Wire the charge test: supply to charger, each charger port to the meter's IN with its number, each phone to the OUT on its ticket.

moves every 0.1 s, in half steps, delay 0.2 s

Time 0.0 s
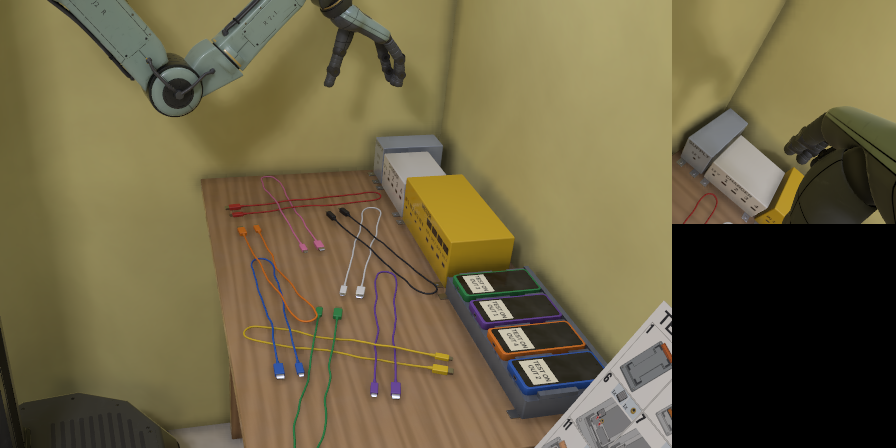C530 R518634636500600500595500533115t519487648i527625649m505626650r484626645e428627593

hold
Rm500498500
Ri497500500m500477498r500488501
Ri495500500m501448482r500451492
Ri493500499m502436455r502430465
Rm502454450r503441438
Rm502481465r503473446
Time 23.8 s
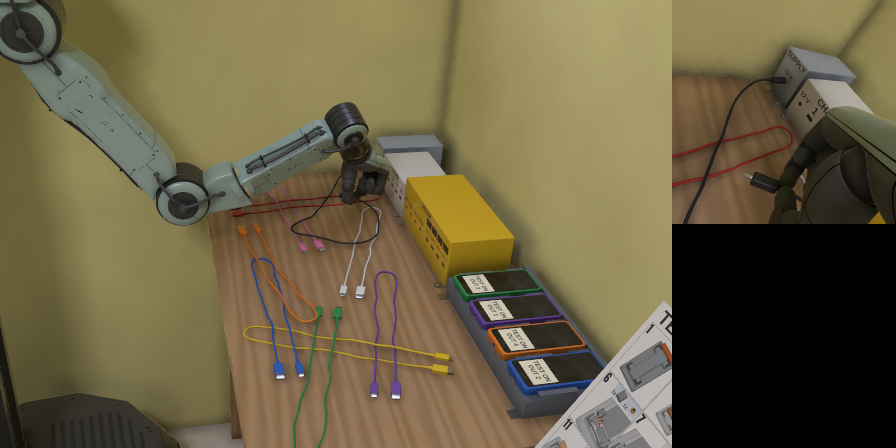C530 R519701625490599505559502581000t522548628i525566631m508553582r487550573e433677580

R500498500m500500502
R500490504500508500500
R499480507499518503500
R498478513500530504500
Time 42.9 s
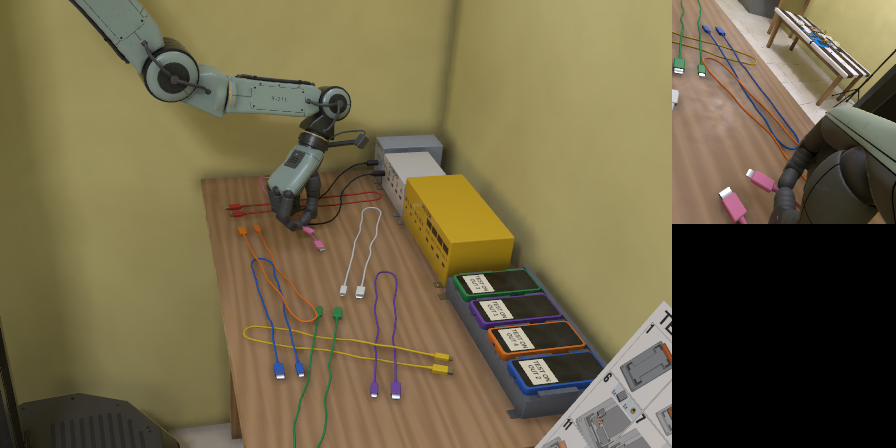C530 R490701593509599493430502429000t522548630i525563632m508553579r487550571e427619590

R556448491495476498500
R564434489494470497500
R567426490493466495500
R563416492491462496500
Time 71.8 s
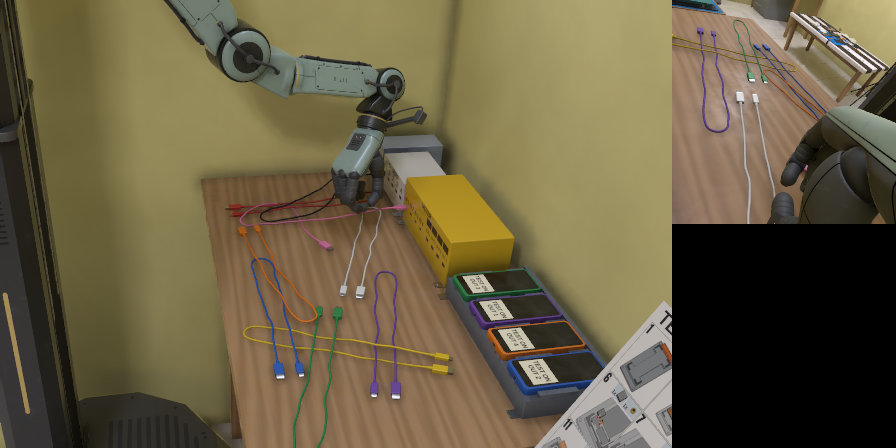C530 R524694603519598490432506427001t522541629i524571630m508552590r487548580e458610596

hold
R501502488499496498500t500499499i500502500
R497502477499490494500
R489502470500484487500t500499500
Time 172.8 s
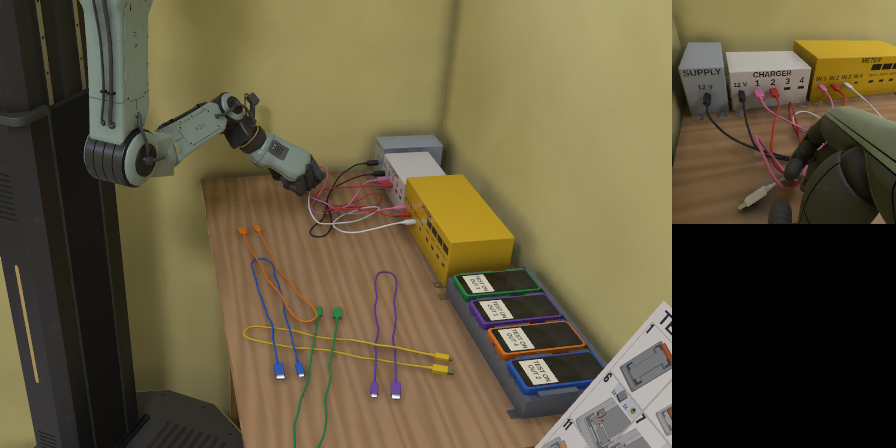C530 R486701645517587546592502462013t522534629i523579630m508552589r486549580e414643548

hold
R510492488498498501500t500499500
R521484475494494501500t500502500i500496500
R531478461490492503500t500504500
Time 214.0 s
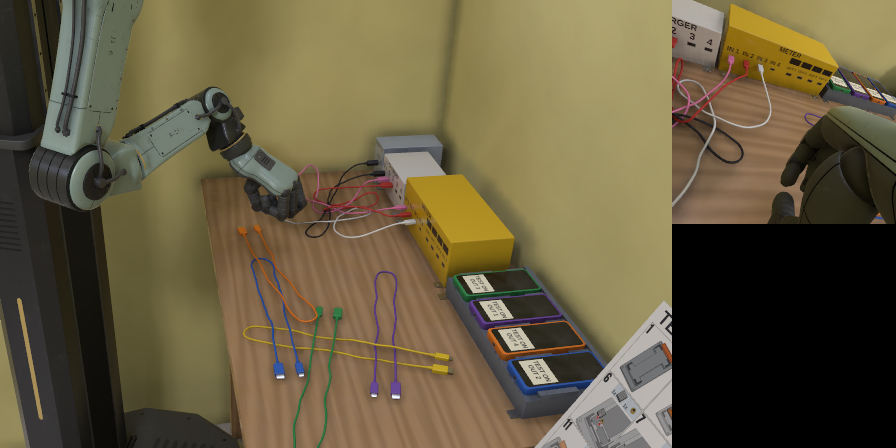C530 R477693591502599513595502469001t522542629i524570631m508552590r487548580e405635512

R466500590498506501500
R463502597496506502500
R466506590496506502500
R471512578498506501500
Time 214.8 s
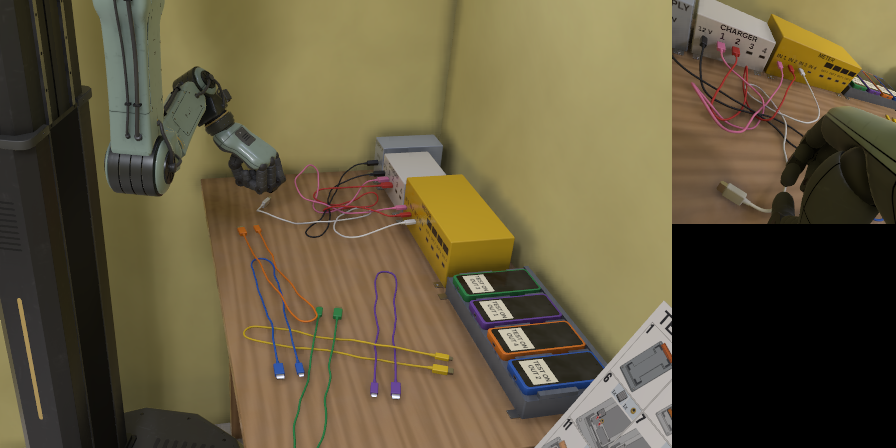C530 R465697624504599509592500461001t522542629i524570631m508552590r487548580e424643540

R500514500
hold
hold
hold
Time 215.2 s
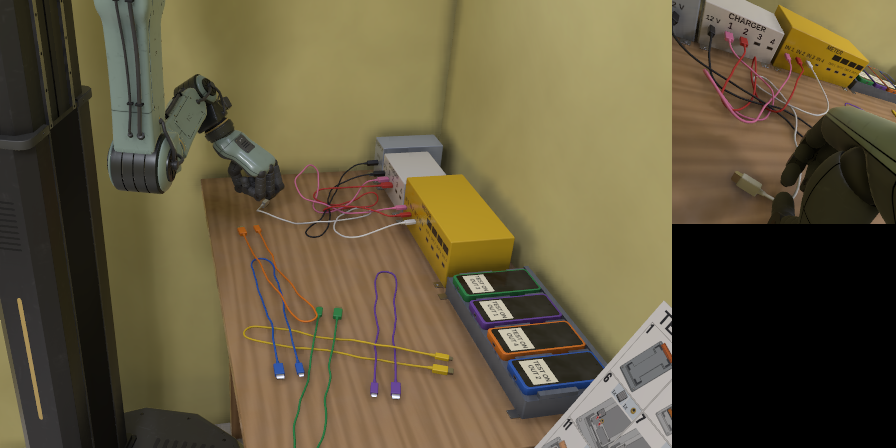C530 R465702626503600509592501461001t522542629i524571631m508552590r487548580e424643543

R505510504
R510522506
R510528506
R506528503
R504524503
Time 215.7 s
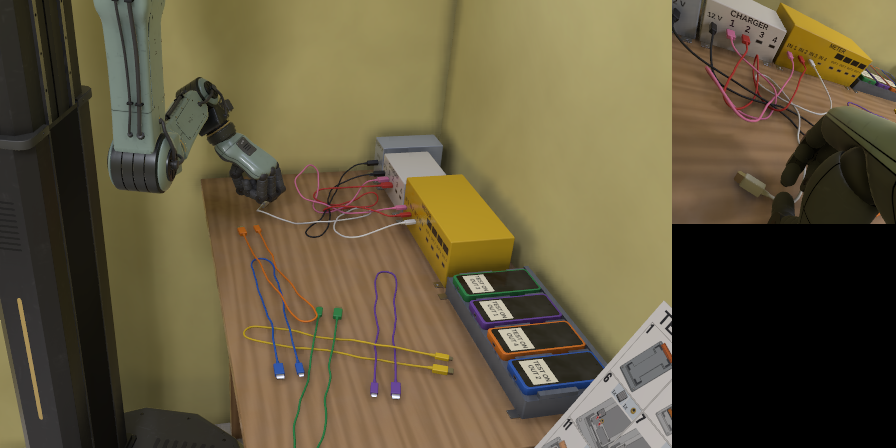C530 R466704626503600509592501461001t522542629i524570631m508552590r487548580e424643543

R500516500
R500508500
hold
hold
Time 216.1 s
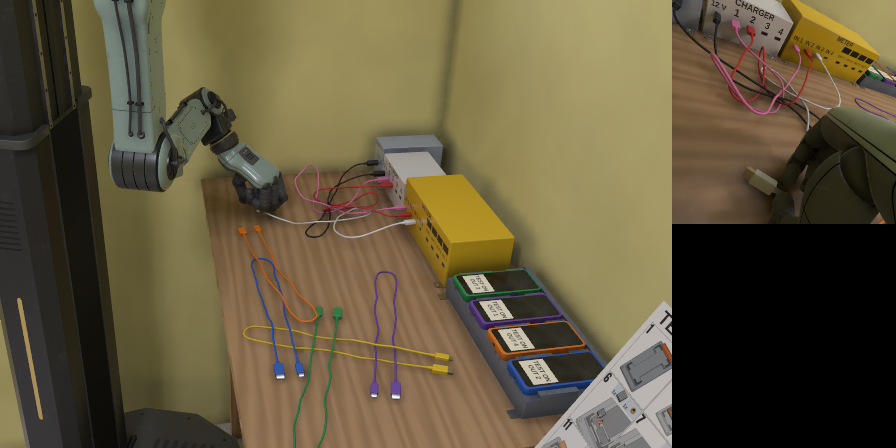C530 R467709627503600509592501461001t522542629i524570631m508552590r487548580e424643544

Rt500503500i500498500
Rt500506500i500495500
hold
Rt500504500i501495500
R500498500t500504500i501495500
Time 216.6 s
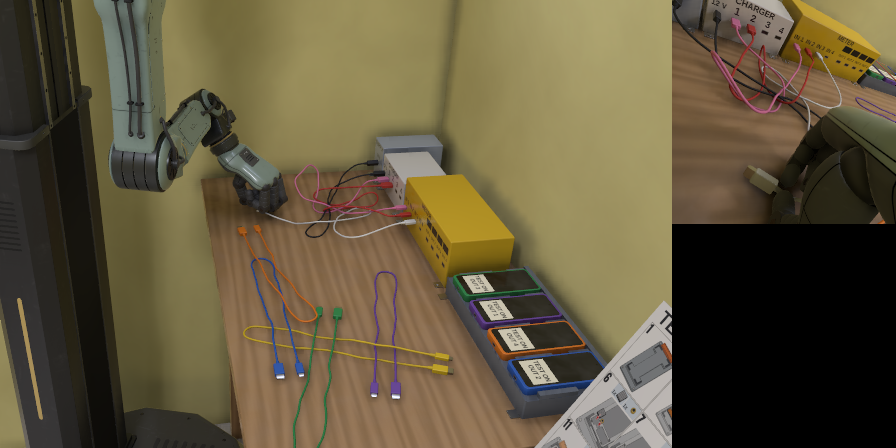C530 R467710627503600510592501461000t522546629i524568631m508552590r487548580e424643544

R500490500t500500499i500499499
R500480500t501504497i501496497m500500498r500500499
R500468500t501505497i501495497m500500497r500500497
R500460500m500500497
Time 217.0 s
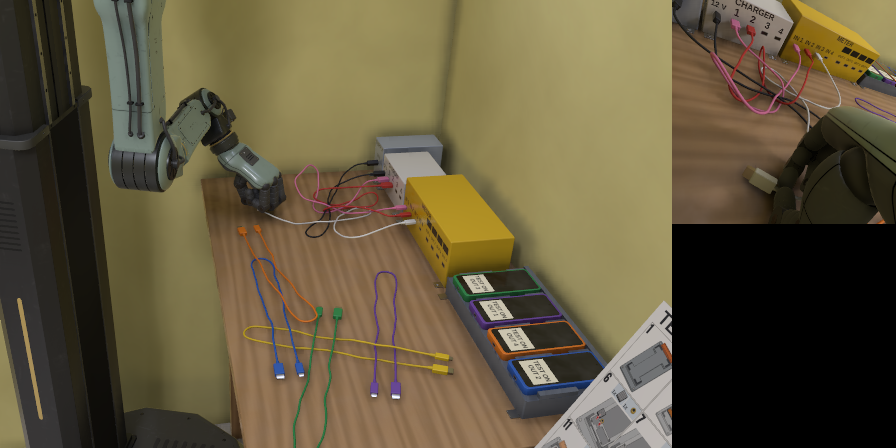C530 R467708627503600510592501461000t522547629i525565631m508552590r487548580e424643544

R500466500m500500497r500500497
R500476500t501506497i501494497r500501498
R500488500t501507497m500500498r500501498
hold
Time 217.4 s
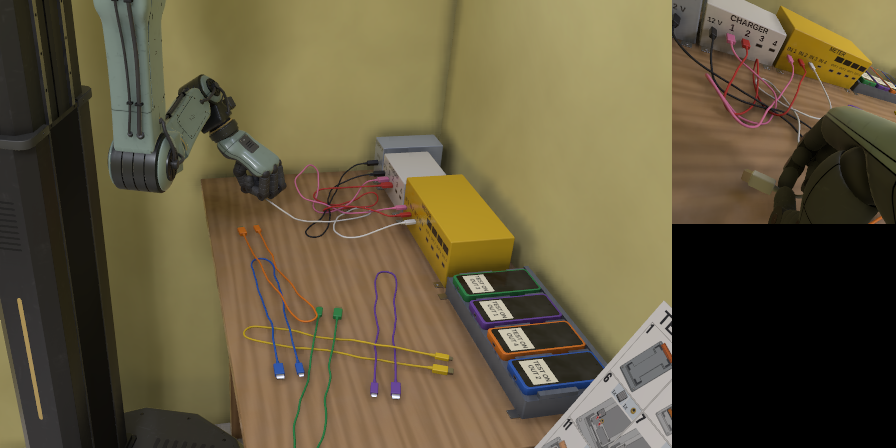C530 R467701627503599510592501461000t522548629i525564631m508553586r487549576e424643544

Rt501508496i501493496m500500498r500500499
hold
R502496499t501509495i501491495r500500498
R509484495503504501500m500500498
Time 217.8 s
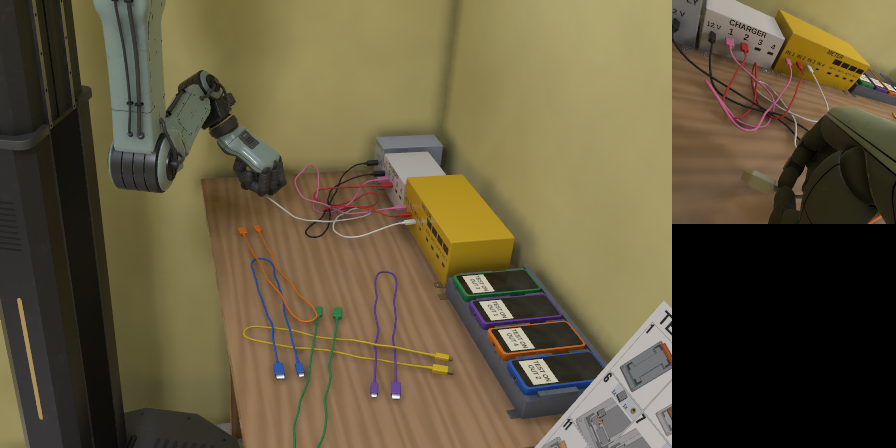C530 R467700627503600509592501461000t522548629i525565631m508553584r487549575e424643544

R518470491506508503500t502510494m500500497r500501497
R532456483512514505500t502509495i502492495m500500496r500501497
R549446477514520506500t501507496i501494496m500500496r500501497
R565442473514528506500t501505497i501495497r500501497
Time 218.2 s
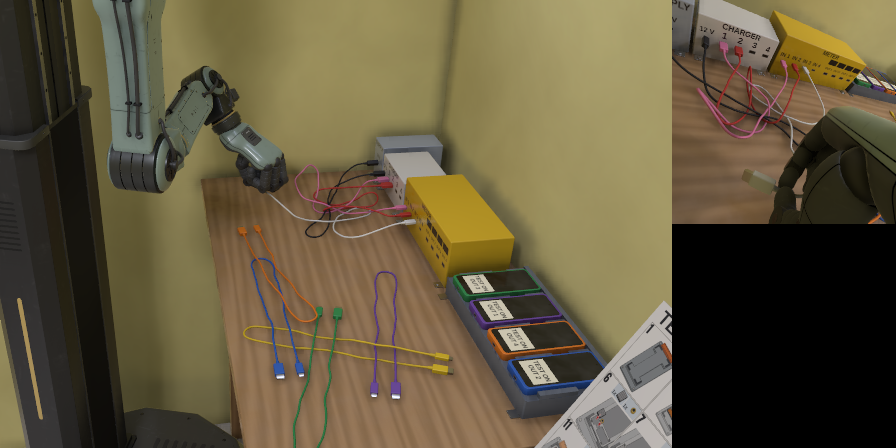C530 R469696626502599512591503458000t522548629i525564631m508553581r487550573e424643543

R575446472515532508500i501496498m500501498
R575456474514530506500t501504498
R568466478512528505500i501497498m500500501r500500501
R556476482508524503500t500503498m500500503r500499502
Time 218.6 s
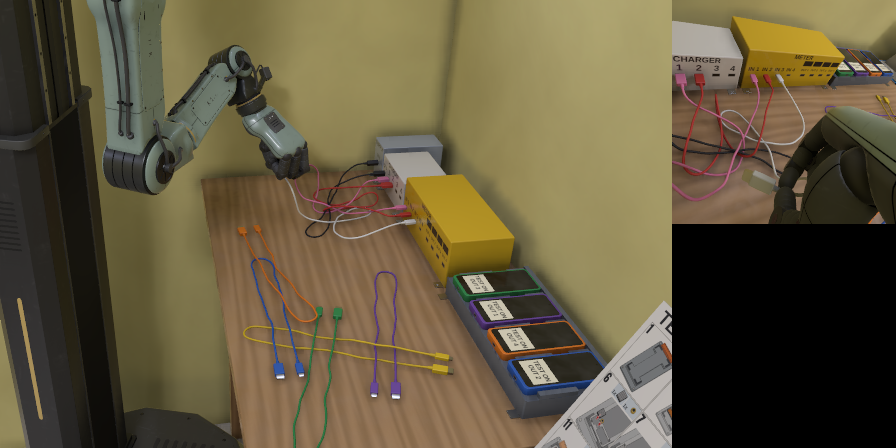C530 R484683620500597525579516440000t522548629i525564631m508553577r487551569e423643545

R546482485507520501500m500499504r500499503
R535486489505514502500i500497499r500499503
R525492491504510500500m500500502r500499503
R512496498509508491500m500500502
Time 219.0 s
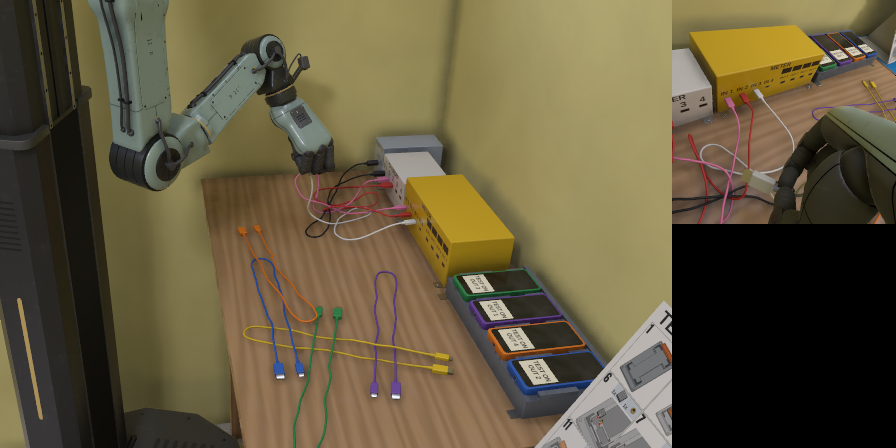C530 R496677616502595532567523429000t522548629i525565631m508553580r487550571e425644549

R503498501512506485500t500502499m500500502
R497500499501500497500m500500502r500500501
R499500498489496510500
R503500501496500502500r500500501
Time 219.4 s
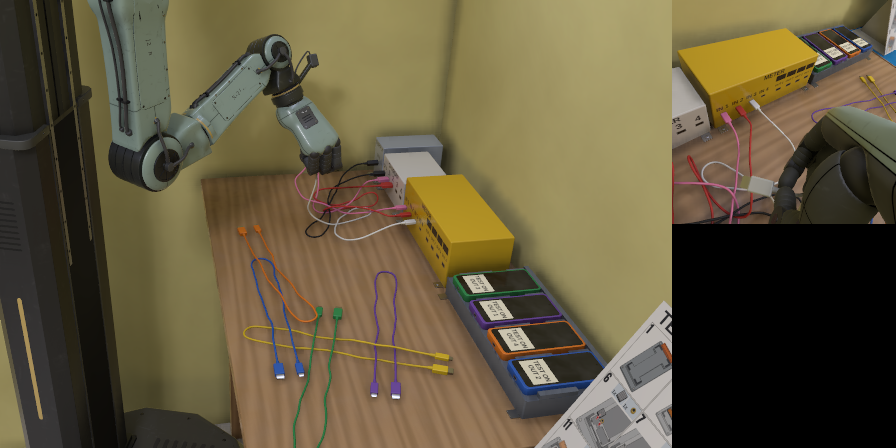C530 R499676616508592537565524427000t522548629i525565631m508553582r487549573e423644547

R501502502510504488500m500500501
R497500499504502495500
R496496497492496511500
R500498500490496512500
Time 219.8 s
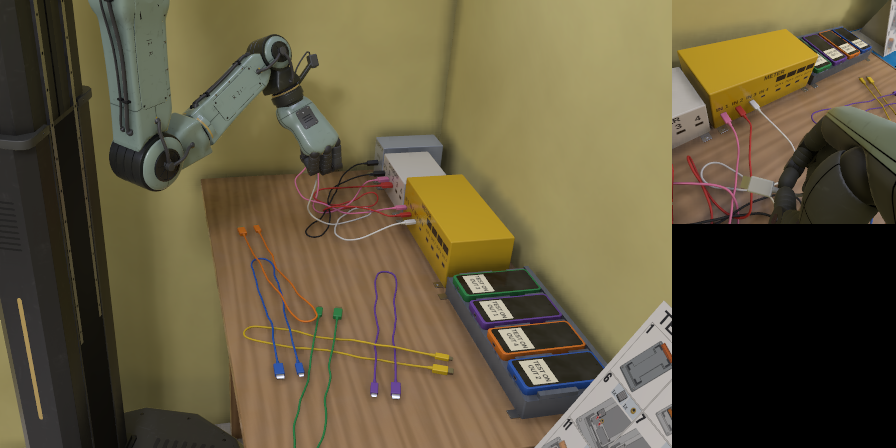C530 R499677616509592537565523427000t522548629i525565631m508553584r487549574e423644547

R504502503
hold
hold
hold
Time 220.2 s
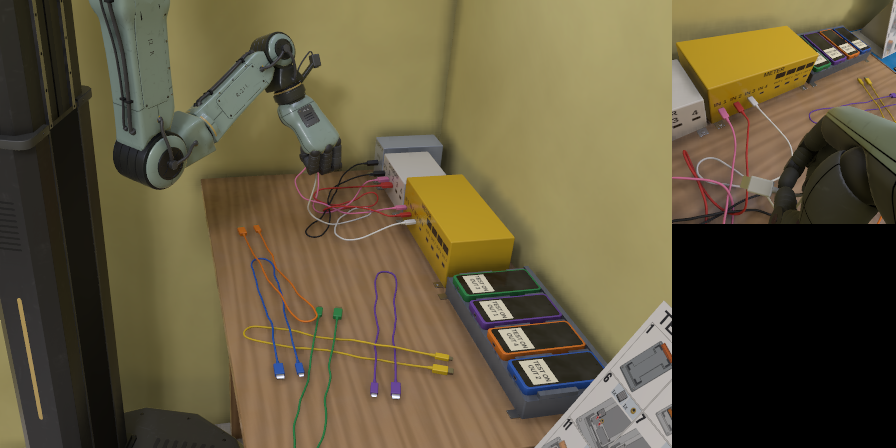C530 R498677615503594533565523427000t522548629i525565631m508553584r487549574e426644550

hold
hold
Rt501507497i501494496r500500501
Rt502513493i503487492m500500499r500500499
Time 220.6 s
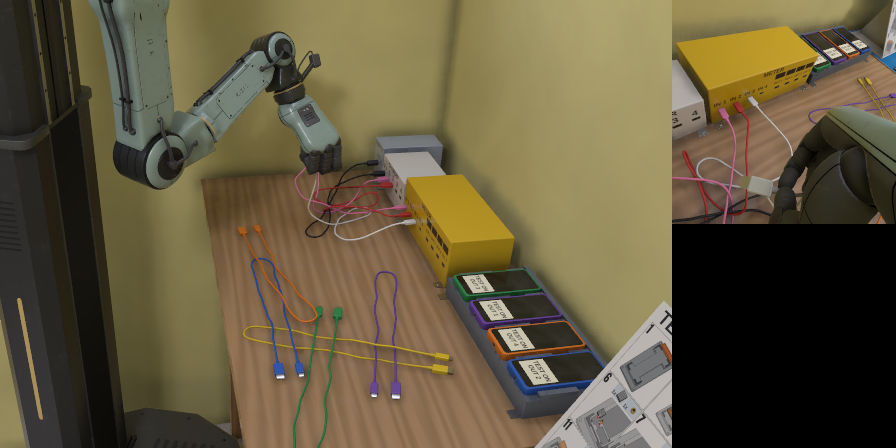C530 R498676615503594533565523427000t522548629i525565631m508553584r487549574e426644550

Rt503520488i504481487m500500497r500501497
Rt504520487m500500496
Rt504521487i505480486m500500496r500501497
Rm500500496r500501497
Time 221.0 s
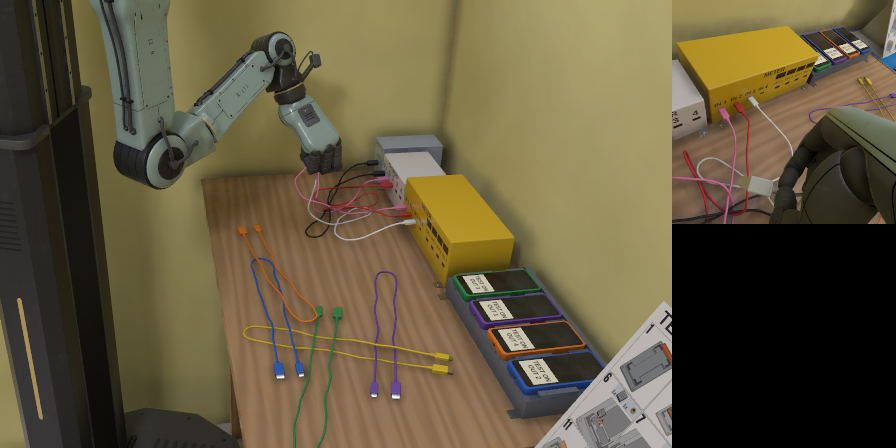C530 R498676615503594533565523427000t522548629i525565632m508553583r487550573e426644550

Rr500501497
R502496504502502499500m500501497r500501497
R507486510504506500500
R514488522507514501500
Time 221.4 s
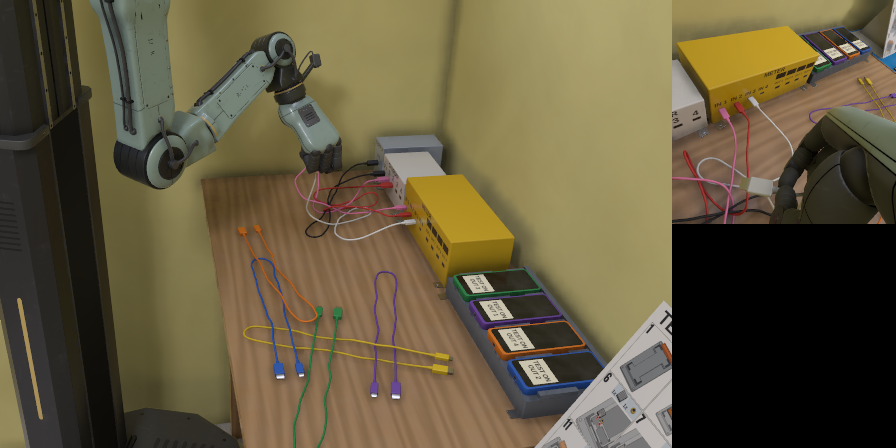C530 R498676615503594533564524427000t522549629i525565632m508553578r487551569e426644550

R521504536514526501500
R529518550520534499500
R535526558523540497500
R536530565525544496500
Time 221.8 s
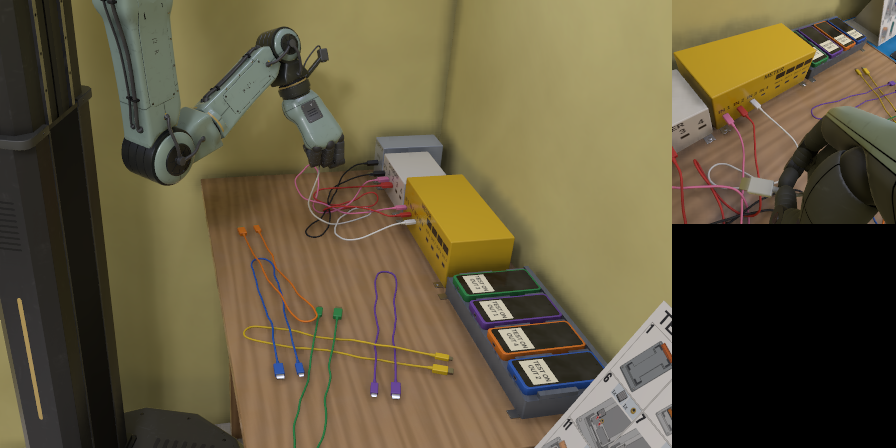C530 R502675621507592539556529422000t522549629i525565632m508554576r487552567e429643554

R536530565525544496500
R539534556524544494500
R542544541520540492500
R542552516515530494500
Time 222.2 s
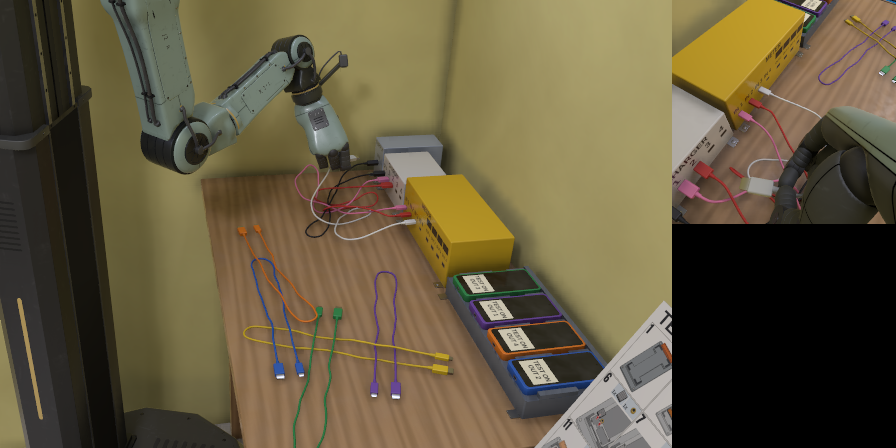C530 R512682637527582551526544414000t522549629i525565632m508554576r487552567e437641566

R538556482508516498500
R537552467504504498500
R537544471
R535532484
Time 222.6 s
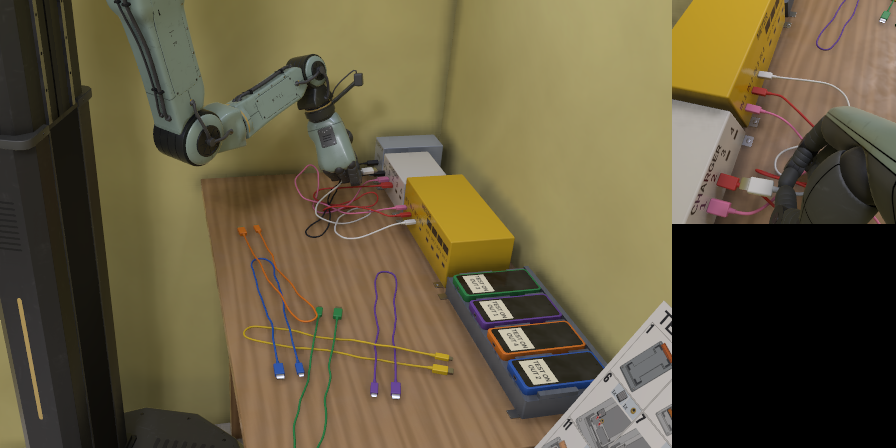C530 R520692639539577551512551415000t522549629i525565632m508554576r487552567e439641568

R528520497
R519510501
hold
hold
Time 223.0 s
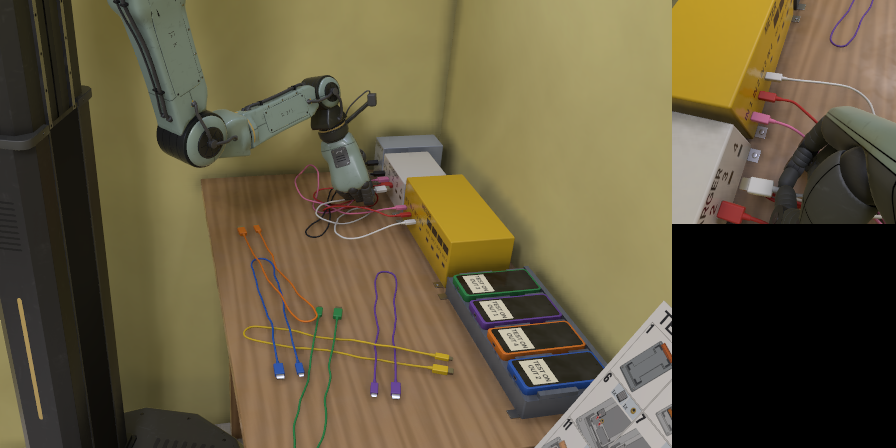C530 R528700635539576552512552415000t522549629i525565632m508554576r487552567e441640567

hold
hold
R501504502485504497500
R502506504471506493500
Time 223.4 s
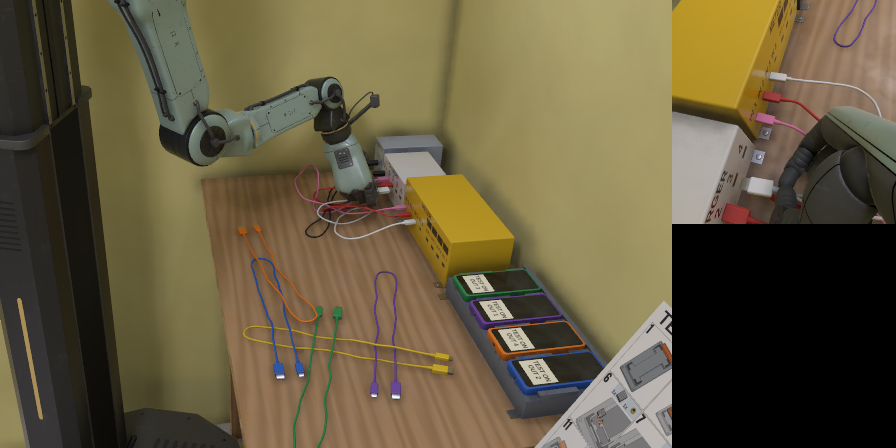C530 R529700635539576552512552415000t522549629i525565632m508554576r487552567e442640568

R503504505469506492500
R502504504472506494500
R501502502485502497500
R503500501
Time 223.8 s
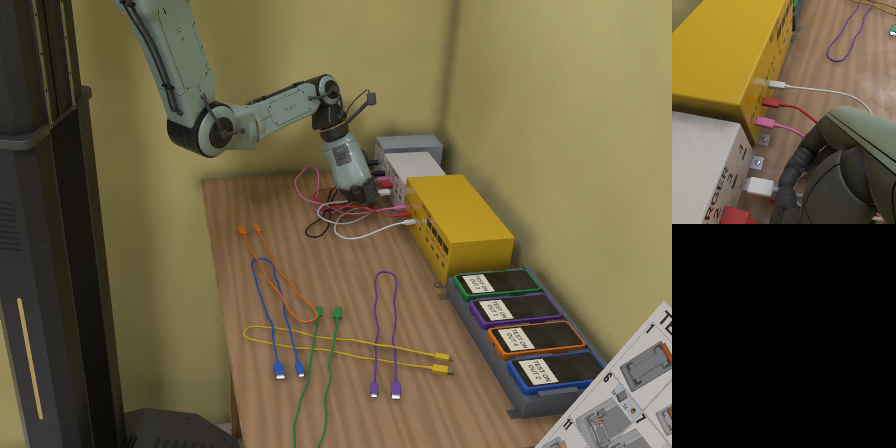C530 R529702635544583535511534406000t522549629i525565632m508554576r487552567e446637577

R504498500500500500500
R507498501
R508500503
R508500503
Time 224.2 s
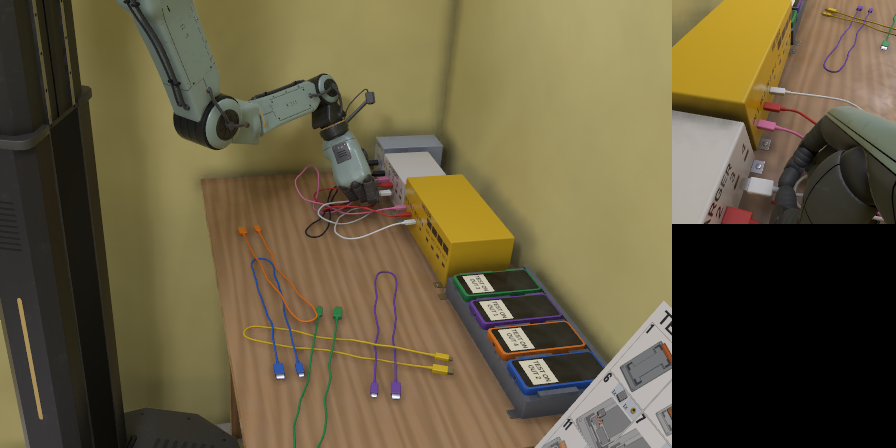C530 R530702635546583531511530405000t522549629i525565632m508554576r487552567e447636578

hold
hold
hold
hold
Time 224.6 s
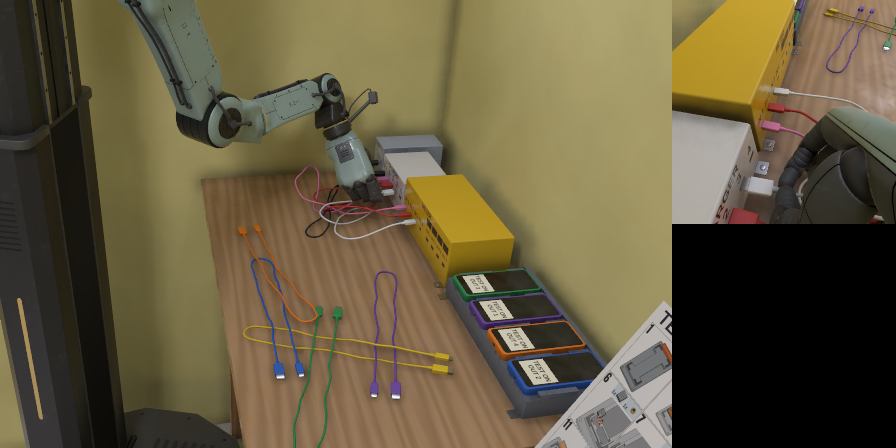C530 R532702636545583531511530405000t522549629i525565632m508554576r487552567e447636579

R504496503500498513500
R506492503500496525500
R508490503499496528500
R509492504499494528500
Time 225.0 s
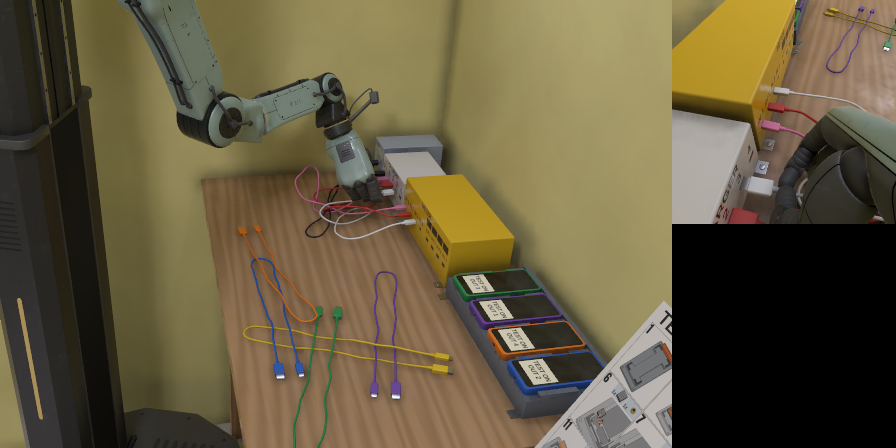C530 R531701636542585531510530405000t522549629i525565632m508554576r487552567e448636579

R514494506500496518500
R519496506
R523494506
R524494508
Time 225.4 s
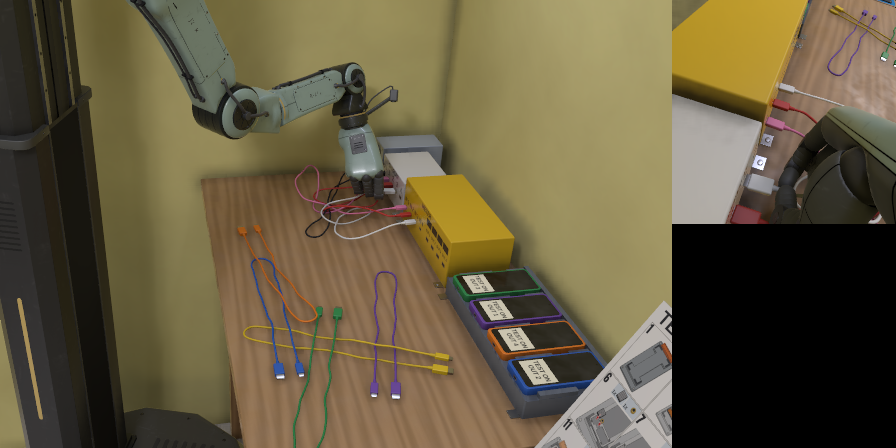C530 R532700636524592532507531405000t522549629i525565632m508554576r487552567e455632583

R524496508
R522496507
R512498505
R504500503
